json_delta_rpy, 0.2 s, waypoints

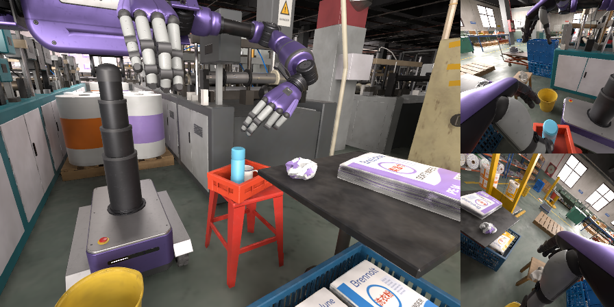R 650 129 983, 0 0 -100, 100 0 0, 168, tips 26 -18 216, 37 182 218, 7 183 219, -22 184 213, -49 181 180. L 456 546 791, -44 -36 -82, -64 77 0, 116, tips 26 -11 217, 42 -153 219, 11 -153 219, -17 -70 116, -37 -68 104. Camera 1311 -7 993, -84 44 -31, 45 89 2

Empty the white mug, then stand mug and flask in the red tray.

{"done": true}
